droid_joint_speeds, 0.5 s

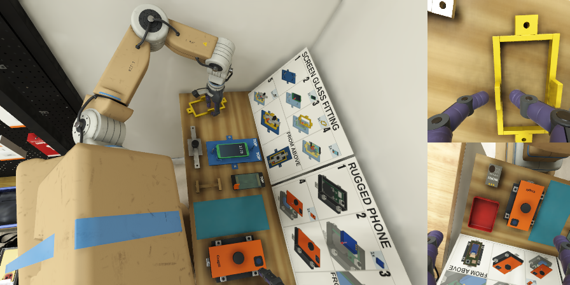R joints 168 21 -117 105 -84 67 70, 276 -209 304, 0 0 -100, 0 100 0, 126, tips 0 -74 146, 0 74 147. L joints 127 48 -135 93 -71 21 43, 410 423 28, 0 0 -100, -6 100 0, 23, tips 0 21 146, 0 -19 146. Torso joints 418. Base. Camera 139 -49 792, 26 38 -89, 93 -36 12

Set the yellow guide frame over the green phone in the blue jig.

[0.00, 0.00, 0.00, 0.00, 0.00, 0.00, -0.01, 0.00, 0.000, 0.000, 0.000, 0.000, 0.000, 0.000, -0.02, 0.01, 0.02, 0.00, -0.01, -0.02, 0.00, 0.88, 0.000, -0.010, 0.000, 0.000, 0.011, 0.000, -0.001, 0.000, 0.000, 0.000]
